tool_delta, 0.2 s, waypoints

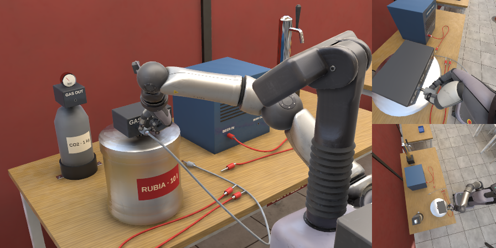R -123 451 993, -62 73 28, 76 49 42, 3, tips 12 29 103, 13 52 105, 6 38 53, -8 36 47. Base. Camera 749, -2 41 91, 100 4 0

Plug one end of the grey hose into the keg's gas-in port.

R501501503500500500497t504512496i502486495m500500500r500500500 B500500500
